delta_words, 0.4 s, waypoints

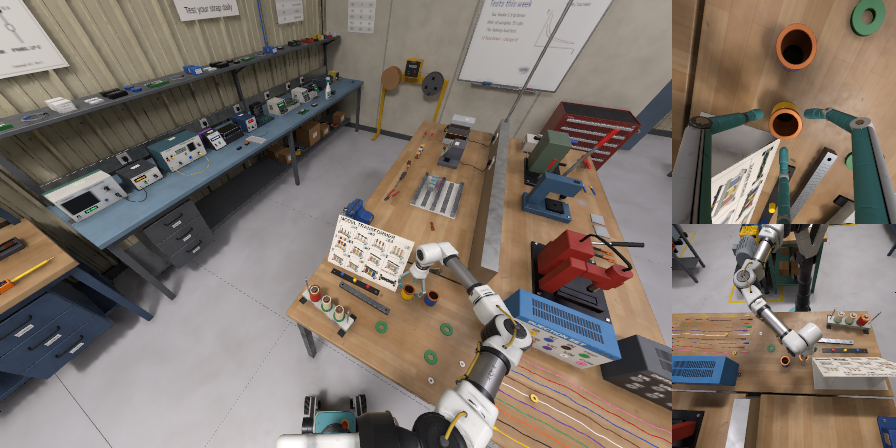R 373 1047 542, 0 100 0, -63 0 -78, 71, tips 0 -42 199, 36 21 200, -37 21 199. Base. Camera 1137, 0 73 68, 100 1 0

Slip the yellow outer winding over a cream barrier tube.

R down 36 away 1 open 1t500500500i500500500m500500500 B500500500
